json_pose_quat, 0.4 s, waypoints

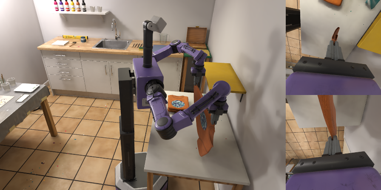R 355 -451 401, 1 1 -100, 99 -14 1, 4. L 414 -19 402, 0 1 -100, 99 -14 0, 4. Base. Camera -139 -1230 1094, 11 84 -53, 99 -13 0
{"right": {"position": [0.355, -0.451, 0.401], "rotation": [0.000, -0.755, -0.656, -0.004], "gripper": 0.004}, "left": {"position": [0.414, -0.019, 0.402], "rotation": [0.002, -0.753, -0.658, -0.002], "gripper": 0.004}, "base": [0.000, 0.000, 0.000]}

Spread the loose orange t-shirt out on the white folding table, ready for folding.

{"right": {"position": [0.353, -0.453, 0.402], "gripper": 0.000}, "left": {"position": [0.411, -0.020, 0.402], "rotation": [0.002, -0.754, -0.656, -0.003], "gripper": 0.000}, "base": [0.000, 0.000, -0.230]}
